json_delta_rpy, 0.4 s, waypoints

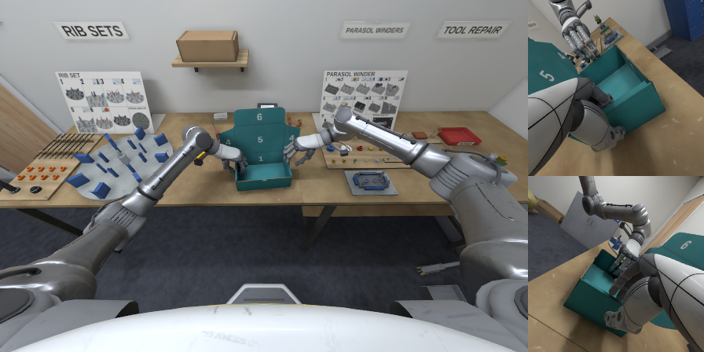R 632 -122 78, -2 36 -93, -6 93 36, 28, tips 15 28 134, 25 73 136, 6 72 135, -11 73 131. L 622 120 27, 1 -8 -100, -14 99 -8, 4, tips 17 -43 132, 25 -62 134, 7 -63 133, -12 -65 130. Base. Head 0 52. Camera 128 0 623, 62 0 -78, 0 -100 0

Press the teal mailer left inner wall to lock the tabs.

{"right": {"position": {"x": -0.3, "y": -0.1, "z": -8.3}, "rotation": {"roll": -1.0, "pitch": 0.5, "yaw": 0.0}, "grip": 0.29, "thumb": {"thumb_x": 0.1, "thumb_y": -0.1, "thumb_z": 0.0}, "index": {"index_x": 0.0, "index_y": 0.1, "index_z": 0.0}, "middle": {"middle_x": -0.2, "middle_y": 2.2, "middle_z": 2.6}, "ring": {"ring_x": 0.0, "ring_y": -0.1, "ring_z": 0.0}}, "left": {"position": {"x": 0.8, "y": -2.3, "z": -6.4}, "rotation": {"roll": 9.4, "pitch": 1.7, "yaw": 0.2}, "grip": 0.00, "thumb": {"thumb_x": -1.1, "thumb_y": -27.3, "thumb_z": -13.8}, "index": {"index_x": -2.0, "index_y": 12.2, "index_z": -4.7}, "middle": {"middle_x": -0.4, "middle_y": 6.7, "middle_z": -2.7}, "ring": {"ring_x": 0.0, "ring_y": 3.2, "ring_z": 0.1}}}
